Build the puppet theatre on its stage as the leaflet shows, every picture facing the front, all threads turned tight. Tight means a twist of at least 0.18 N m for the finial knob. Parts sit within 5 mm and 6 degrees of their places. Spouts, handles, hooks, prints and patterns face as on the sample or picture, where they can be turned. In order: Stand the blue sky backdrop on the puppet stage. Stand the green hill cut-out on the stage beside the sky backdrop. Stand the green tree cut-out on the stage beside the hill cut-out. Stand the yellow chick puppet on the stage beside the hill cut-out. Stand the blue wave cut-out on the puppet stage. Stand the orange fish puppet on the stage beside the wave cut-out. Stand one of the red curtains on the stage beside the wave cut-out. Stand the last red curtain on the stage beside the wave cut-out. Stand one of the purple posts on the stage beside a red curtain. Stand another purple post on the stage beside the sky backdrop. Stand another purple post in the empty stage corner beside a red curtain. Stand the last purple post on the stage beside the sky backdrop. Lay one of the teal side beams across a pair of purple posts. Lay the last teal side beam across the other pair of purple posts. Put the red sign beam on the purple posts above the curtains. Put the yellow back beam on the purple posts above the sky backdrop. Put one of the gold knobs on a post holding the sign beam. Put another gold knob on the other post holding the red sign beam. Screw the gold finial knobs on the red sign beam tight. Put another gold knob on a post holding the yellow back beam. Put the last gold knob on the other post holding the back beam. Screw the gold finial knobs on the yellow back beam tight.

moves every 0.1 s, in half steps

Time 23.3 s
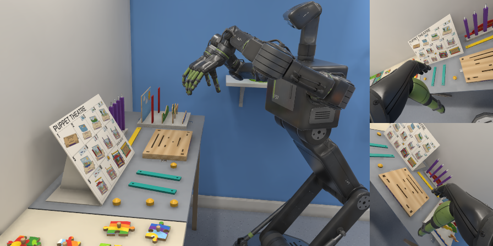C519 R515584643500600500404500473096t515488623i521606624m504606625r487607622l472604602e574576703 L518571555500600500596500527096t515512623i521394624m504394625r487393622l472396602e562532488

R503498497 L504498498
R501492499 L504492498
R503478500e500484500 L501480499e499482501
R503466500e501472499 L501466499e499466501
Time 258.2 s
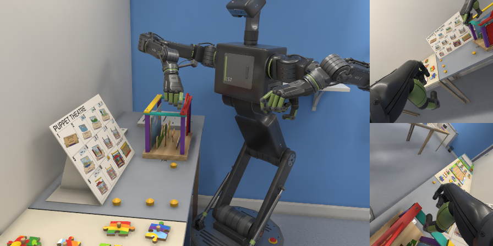C519 R494595569500600499515499401026t516518606i517576608m506543574r490541566l479539560e454540664 L571578494474596498596526506026t516482607i516424608m506457574r490460566l479461559e664552539

R545502428500564500500e530462396 L520498499500496500500
R545510425499566501500 L509498502
R546520423499568501500
R548530425500568500500 L500496503
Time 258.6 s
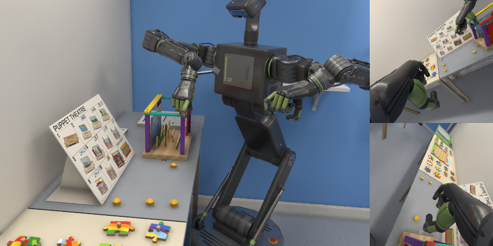C519 R504598552499600500466500406026t516518606i517576608m506543574r490541566l479539560e463534639 L573578494474596498596526507026t516482607i516424608m506457574r490460566l479461559e666552540

R545538428500564500500
R540540437500558500500
R532534451500548500500e569522419
R523524467499534501500e550524446
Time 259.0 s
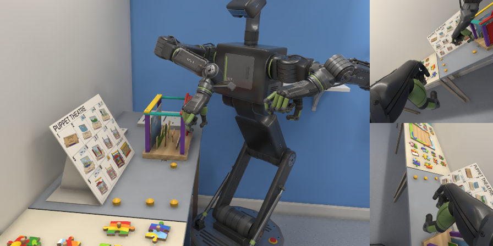C519 R513606539500600501432500427026t516518606i517576608m506543574r490541566l479539560e479539616 L573578494474596498596527507026t516482607i516424608m506457574r490460566l479461559e666552540

R512512484499518501500e529520470
Re509514490
R500498503499502499500
hold
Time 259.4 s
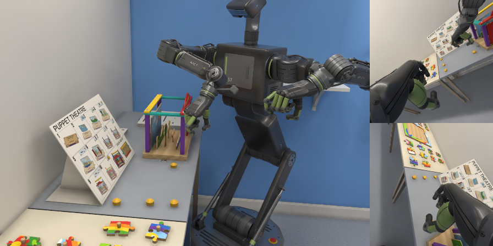C519 R514608537500600500428500431026t516518606i517576608m506543574r490541566l479539560e482542613 L573578494474596498596526507026t516482607i516424608m506457574r490460566l479461559e666552540

hold
hold
L500498503
R497498503 L499498504
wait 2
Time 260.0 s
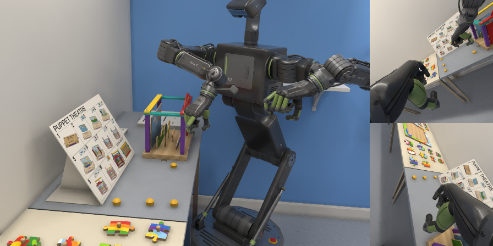C519 R513608537500600500428500430026t516518606i517576608m506543574r490541566l479539560e482542613 L573578494474596498596526507026t516482607i516424608m506457574r490460566l479461559e666552540

hold
B500501499
B500504494
B499510484
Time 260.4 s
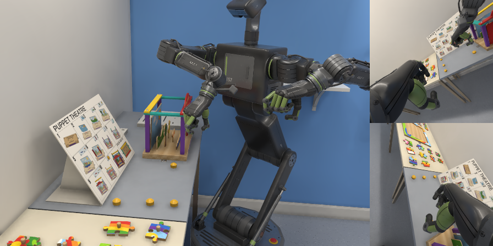C519 R513608538500600500427500431026t516518606i517576608m506543574r490541566l479539560e482542613 L572578494474596498596526505026t516482607i516424608m506457574r490460566l479461559e666552539

B498516473
B497523463
B497529454
L501498501 B497534446
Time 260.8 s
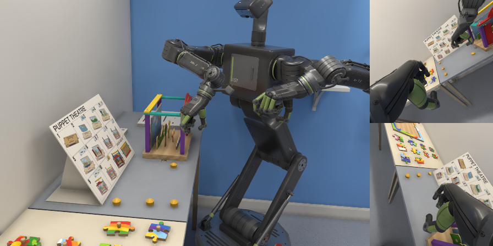C519 R509608539500600500419500441026t516518606i517576608m506543574r490541566l479539560e487542617 L562578488474596502596527494026t516482607i516424608m506457574r490460566l479461559e661552524

R500498503 B498538439
B498542432
B497545428
B497547425
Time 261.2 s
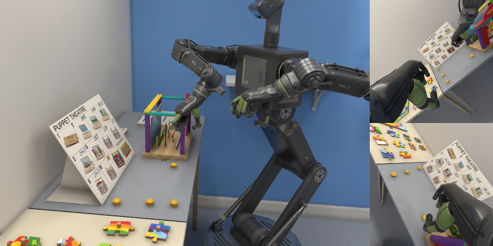C519 R502608542500600500409500459026t516518606i517576608m506543574r490541566l479539560e497542623 L543578481475596507593526473026t516482607i516424608m506457574r490460566l479461559e648552496

B497548423
B497549422
B497548424
B498546427
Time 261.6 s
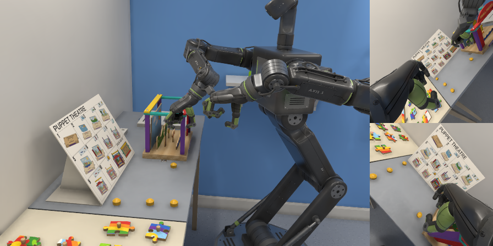C519 R496608547500600500402500482026t516518606i517576608m506543574r490541566l479539560e510542628 L522578478477596513584527452026t516482607i516424608m506457574r490460566l479461559e627552468

B498543431
B497540435
B497535442
B498530451
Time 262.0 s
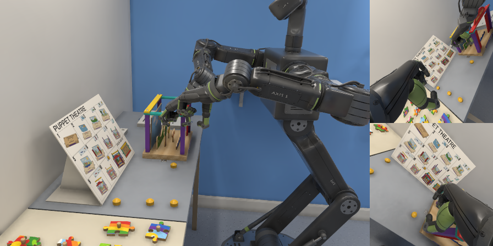C519 R492608553500600500400500501026t516518606i517576608m506543574r490541566l479539560e522542629 L504578480480596518573526437026t516482607i516424608m506457574r490460566l479461559e604552449

B498525460
B498520468
B498513478
B499506490
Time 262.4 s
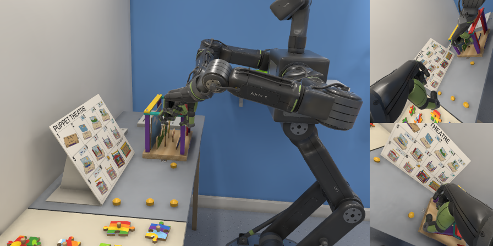C519 R490608555500600500400500510026t516518606i517576608m506543574r490541566l479539560e528542629 L496578482482596519567526431026t516482607i516424608m506457574r490460566l479461559e591552441

hold
hold
hold
hold
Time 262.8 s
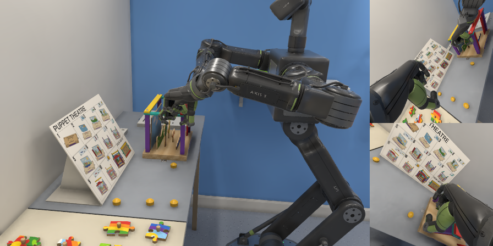C519 R490608556500600500400500510026t516518606i517576608m506543574r490541566l479539560e528542629 L496578483482596519567526431026t516482607i516424608m506457574r490460566l479461559e591552441

hold
Rt500500502i500501502m500500501
Rt503495509i500508511m499502513
Rt502486516i502519517m498512534 L503496505
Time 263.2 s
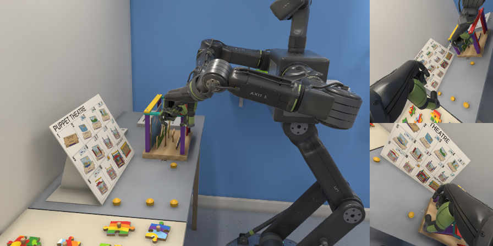C519 R491608555500600500400500510032t518515612i516582616m506544583r490541566l479539560e528542628 L496578482482596519567526431026t516482607i516424608m506457574r490460566l479461559e591552441

Rt499476515i504525513m499541547
Rt497476507i505517505m501555535
Rt498484501i505506500m502548515
Ri504503499m502527501
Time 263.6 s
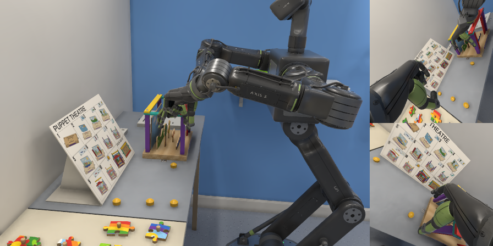C519 R490608556500600500400500510096t516489623i522601626m506600626r490541566l479539560e528542629 L496578482482596519567526431026t516482607i516424608m506457574r490460566l479461559e591552441

hold
Rt499501500i501503499m500499500
R503500503t499513501i500490500m500487500
R503506503t499516501e497518497
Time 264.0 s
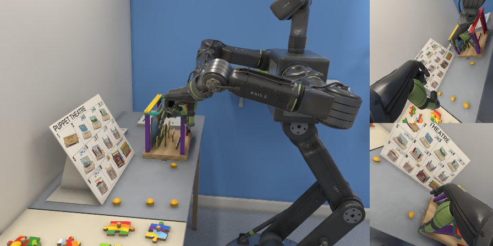C519 R491608556500600500400500510085t515496624i523596627m506597625r490541566l479539560e528542628 L496578482482596519567526431026t516482607i516424608m506457574r490460566l479461559e591552441

R503512503t500514500i500492499m500488500e496530499
R501518501t500512500i501492499m500488500e497526497
R501522501t500514500i500489500m500488500e497532497
R503528503t500507500i500488500m500488500e497544503
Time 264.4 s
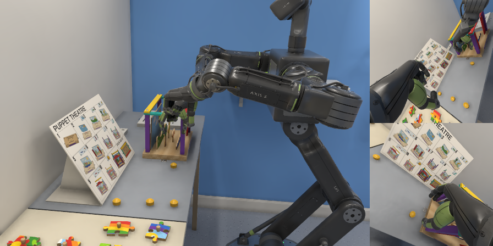C519 R491613556500600500400500510055t515513624i524583626m506582625r490541566l479539560e527549629 L496578482482596519567526431026t516482607i516424608m506457574r490460566l479461559e591552441

R503532503t500505500i500494500m500495500e497552500
R504536501t500503500i500495500m500496500e500556497
R503540500i500496500m500498500e503558497
R503548503i500498500e504556496
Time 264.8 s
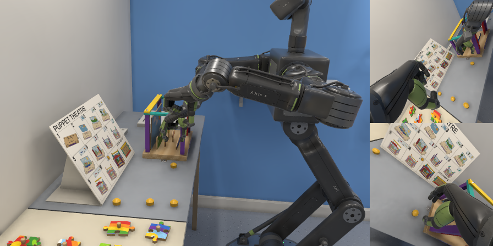C519 R491622556500600500400500510045t515517624i523576625m506576625r490541566l479539560e527561630 L496578482482596519567527431026t516482607i516424608m506457574r490460566l479461559e591551441

R503550503t501512498i500494499m500493498r500500498l500500498e507558498
R504548501t500505500i500497500m500497500r500499500l500500499e510562498
R503542500t500499500i500501500m500501500r500500501l500500501e511556496
R501540501i500503500m500504501l500500501e512552495
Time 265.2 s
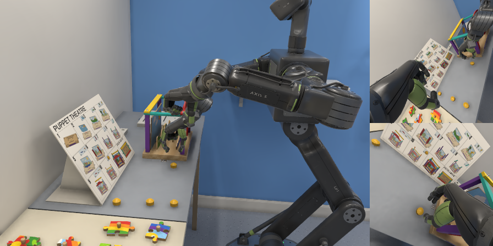C519 R491633555500600500401500510039t515521624i524575625m506574625r490540566l479539559e529574630 L496578482482596519567526431026t516482607i516424608m506457574r490460566l479461559e591552441

R501534501i500502500e514548496
R503530503t500498500e514544496
R503524503e512536495
R501520501
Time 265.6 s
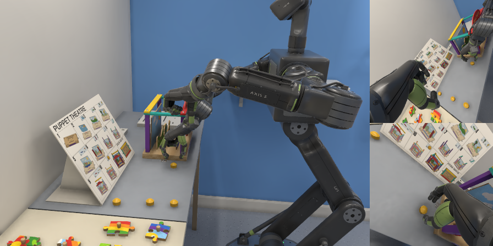C519 R491639556500600500401500510043t515518624i524576625m506576625r490541566l479539560e532583629 L496578482482596519567526431026t516482607i516424608m506457574r490460566l479461559e591552441

R501516501
R501510501
R501504501
hold
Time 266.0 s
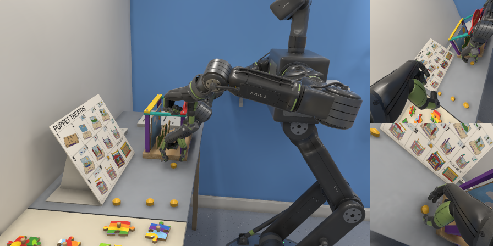C519 R491642556500600500401500510043t515518624i524576625m506576625r490541566l479539560e533585629 L496578482482596519567526431026t516482607i516424608m506457574r490460566l479461559e591552441

hold
R501500501
R501506501
R503514503e508518497
R502520504e511526496
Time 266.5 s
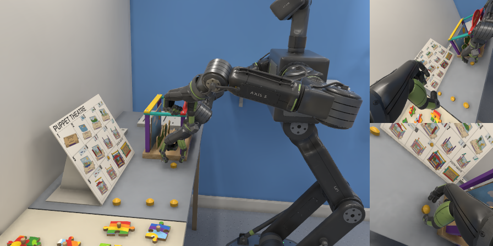C519 R491644555500600500400500510043t515518624i524576625m506576625r490541566l479539560e534587629 L496578482482596519567526431026t516482607i516424608m506457574r490460566l479461559e591552441

R500522506500498503500e510524495
R500518503e508516497
R502514504500500500500
R501508501
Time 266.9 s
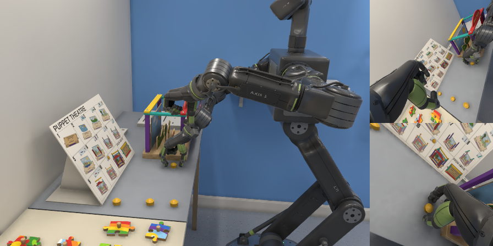C519 R491648556499600500400499509043t515518624i524576625m506576625r490541566l479539560e535590629 L496578482482596519567527431026t516482607i516424608m506457574r490460566l479461559e591551441

hold
hold
hold
Rt500512500i500488500m500488500
hold
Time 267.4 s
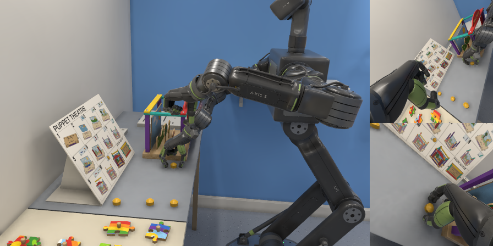C519 R491649556500600500400499509038t515520624i524573625m506573625r490541566l479539560e535591629 L496578482482596519567526431026t516482607i516424608m506457574r490460566l479461559e591551441

Rt500504500i500498500m500498500
Rt502518495i499492498m499493497r500500498l500500498
Rt503527491i498487496m499488495r500500497l501500497
Rt503532487i498483495m499483494
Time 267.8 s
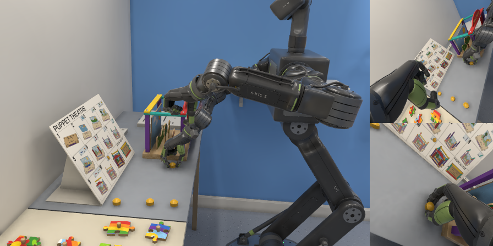C519 R491649556500600500400499509019t516532623i523566625m506566624r490541565l479539558e535591629 L496578482482596519567526431026t516482607i516424608m506457574r490460566l479461559e591551441

Rt503528488m500486494r500500497l501501497
Rt502526490i498485495m500487495r500500497
Rt502520493i498488497m500490497l500500498
Rt500512496i499492498m500494498r500500497l500500498
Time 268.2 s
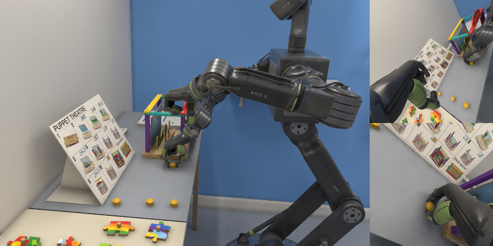C519 R491649556499600500400499509018t516532624i523566625m506564625r490540561l479540555e535591629 L496578482482596519567526431026t516482607i516424608m506457574r490460566l479461559e591551441

Rt500508498i500494499m500496499l500500498
Rt500506499i500495499m500497499r500500497l500501498
Rt500505499i499496499m500498499r500501497l500501498
Ri499497499 Lt500500501i500499502m500500501
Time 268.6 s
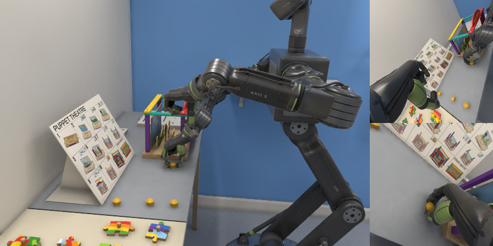C519 R491649556499600500400499509020t515530624i524565625m506565625r491541558l479541552e535591629 L496578482482596519567526431026t516482607i516424608m506457574r490460566l479461559e591551441

Rr499501499l500501499 Lt501505508i500493510m499499511
Rr499502500 Lt503514515i501482516m498489532
Lt499524515i505475513m499460546
Lt499524508i507480506m501441537
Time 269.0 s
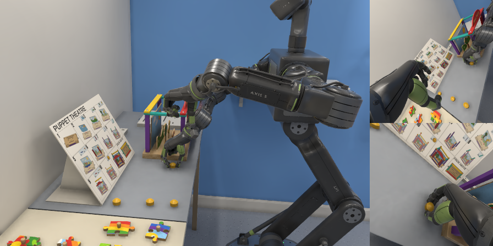C519 R491649556499600500400499509020t515530624i524566625m506565625r490543557l478542551e535591629 L496578482482596519567526431056t518496622i517405624m505445608r490460566l479461559e591551441

Li506493501m502456517
Lt499506500i503497500m502475502
Lt499503499m500489499
Lm500493500
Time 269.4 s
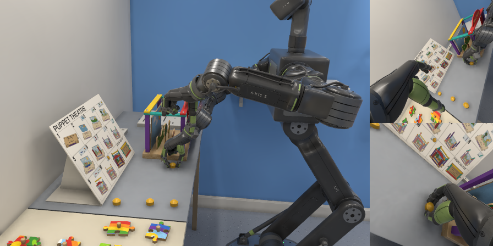C519 R491649556499600500400499509020t515530624i524566625m506565625r490543557l478542551e535591629 L496578482482596519567526431096t516511623i523394624m506397625r490460566l479461559e591551441

hold
hold
R503496503 L500498503t500498501i500502501m500501500
R503486503 L492508503499496499500t499482502i500515501m500512500
R501474501 L480520504498492496500t500483501i500514501
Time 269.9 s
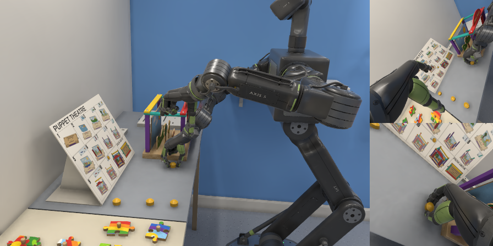C519 R491648556499600500400499509020t515530624i524566625m506565625r490543557l478542551e535590629 L495579482482597518568526432095t515508624i523399626m506397625r490460566l479461559e590552441

R501458501500496500500 L466536505498486496500t500487500i501511500m500512500
R501440501500492500500 L455548506497480495500t500491500i501510500m500512500
R501418501500486500500 L442562508495476490500t500487500i500511500m500512500
R503400503500482500500e478446518 L434572508495472490500t500493500i500511500m500512500
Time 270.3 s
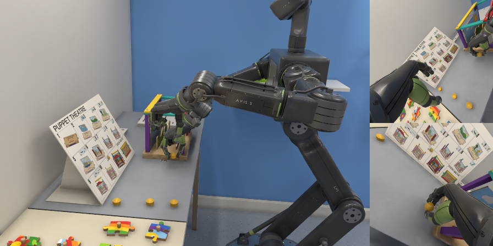C519 R491635556499600500400499503020t515530624i524566625m506565625r490543557l478542551e533585631 L485590483485598514578520441060t515490625i524416626m506414625r490460566l479461559e582555442

R503388503500480500500e478438518 L431576509495470490500t500496500i500504500m500510500
R503380503500480500500e482438514 L430576507494470492500t500497500i500505500m500505500
R503378503500480500500t500507498e485438511 L428576509494470492500m500504500
R504378501500478500500r500500499e488438508 L428578509495470490500t500497500
